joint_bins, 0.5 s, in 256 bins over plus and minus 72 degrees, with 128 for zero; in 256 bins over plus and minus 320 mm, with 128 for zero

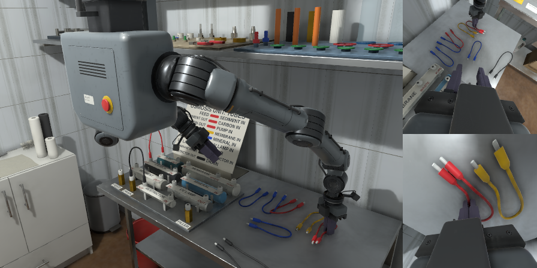R joints 60 38 -104 41 -51 7 -55, 508 -458 853, 0 0 -100, 44 90 0, 5. L joints 15 24 -47 127 -57 -51 59, 331 -66 1106, 31 -65 -69, -90 -43 0, 36. Torso joints 622. Base. Camera -517 -778 1615, 69 64 -35, 67 -74 -3

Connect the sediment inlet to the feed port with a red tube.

129 130 129 132 127 126 129 1 128 128 128 128 128 128 128 99 128 128 128 128
